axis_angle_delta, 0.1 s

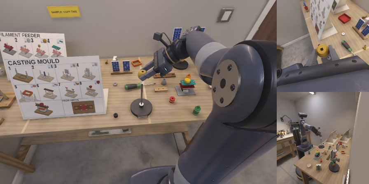R 459 87 1147, 11 72 -68, 99 -15 0, 40. Base. Head -5 47. Camera 20 147 1510, 68 -6 -73, -9 -100 0

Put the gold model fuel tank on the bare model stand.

position: 0.0 0.1 -0.8; rotation: 0.78 -0.46 -0.43 0.1; gripper: 0.1
base: 0.0 0.0 0.0
head: 0.1 0.0
